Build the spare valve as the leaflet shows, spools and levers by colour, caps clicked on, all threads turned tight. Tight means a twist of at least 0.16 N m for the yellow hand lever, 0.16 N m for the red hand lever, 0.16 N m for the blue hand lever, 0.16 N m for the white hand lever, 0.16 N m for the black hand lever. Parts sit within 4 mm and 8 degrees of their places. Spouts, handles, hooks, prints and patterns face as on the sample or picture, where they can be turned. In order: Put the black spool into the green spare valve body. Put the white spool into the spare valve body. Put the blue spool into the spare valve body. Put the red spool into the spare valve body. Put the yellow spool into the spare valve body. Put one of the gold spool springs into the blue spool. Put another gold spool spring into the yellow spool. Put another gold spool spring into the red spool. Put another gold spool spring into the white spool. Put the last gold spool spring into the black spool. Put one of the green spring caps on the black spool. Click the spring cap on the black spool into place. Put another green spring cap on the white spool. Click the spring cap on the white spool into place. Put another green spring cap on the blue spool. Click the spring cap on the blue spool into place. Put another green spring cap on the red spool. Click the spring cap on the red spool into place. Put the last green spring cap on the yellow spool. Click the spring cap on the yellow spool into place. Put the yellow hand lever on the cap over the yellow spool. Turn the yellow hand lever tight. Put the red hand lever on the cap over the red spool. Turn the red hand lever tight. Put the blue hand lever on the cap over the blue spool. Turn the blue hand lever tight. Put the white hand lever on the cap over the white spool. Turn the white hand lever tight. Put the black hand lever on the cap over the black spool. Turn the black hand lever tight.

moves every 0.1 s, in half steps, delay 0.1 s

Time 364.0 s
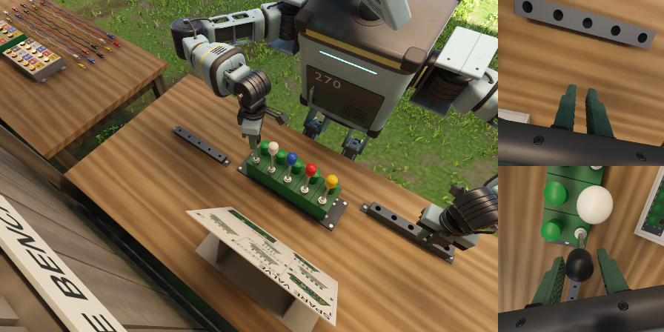C558 R499671378500600500479500402042e450622438 L613686303500600500580500441014e684630330

R500498500
R500484500
R500464500
R500436502
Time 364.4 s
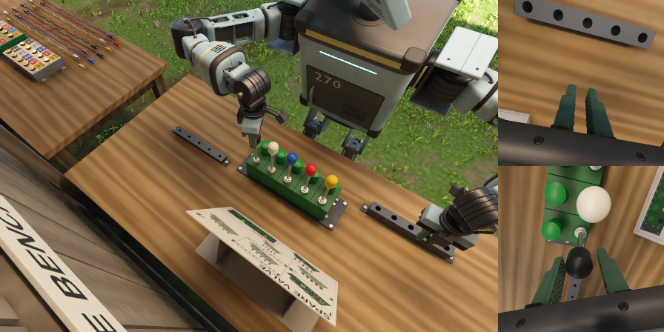C558 R498668378500600500480500402042e450622438 L613686303500600500580500441014e684630330

R498412508
R492410530
R483428558
R473460584
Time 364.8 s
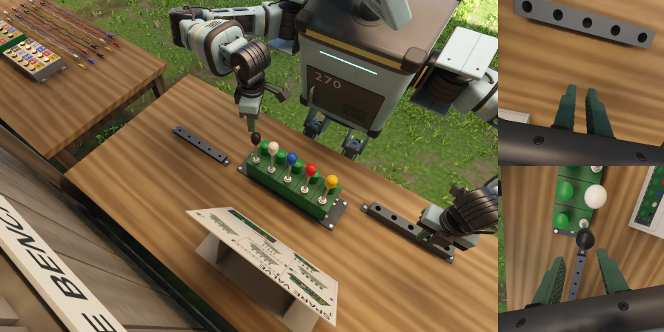C558 R497651382500600500480500402042e451614440 L613686303500600500580500441014e684630330

R468494595500500500528
R466512601e480514610
R468518599e486516618
R470518598
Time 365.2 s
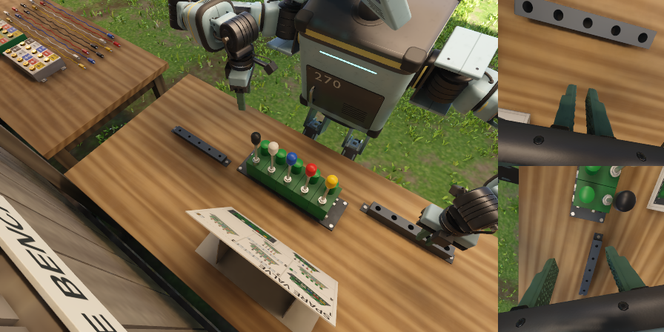C558 R490650403500600499479499402069e446614460 L613686303500600500580500441014e684630330

R470518592
R477514570
R485510544
R494504520
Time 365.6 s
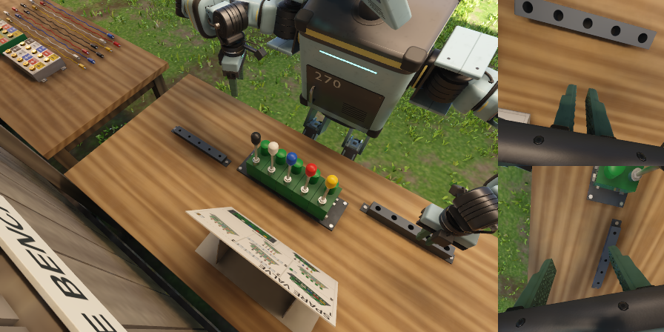C558 R485653421500600499479499402070e447619486 L613686303500600500580500441014e684630330

hold
hold
hold
hold
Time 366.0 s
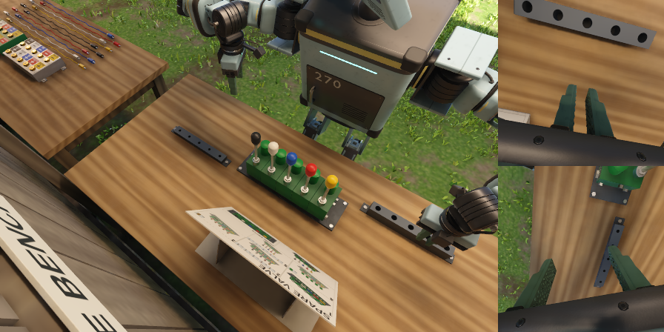C558 R484653422500600500479500402070e447619486 L613686303500600500580500441014e684630330

hold
hold
hold
hold
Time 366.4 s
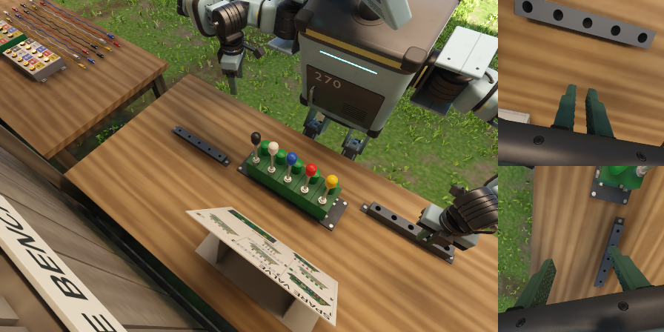C558 R484653422500600500479500402070e447619486 L613686303500600500580500441014e684630330

hold
hold
hold
hold
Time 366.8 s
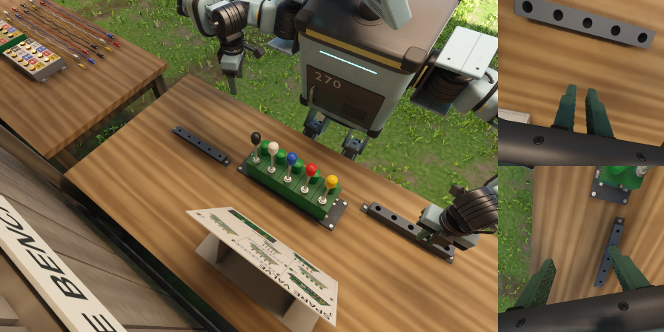C558 R484653422500600500479500402070e447619486 L613686303500600500580500441014e684630330

done
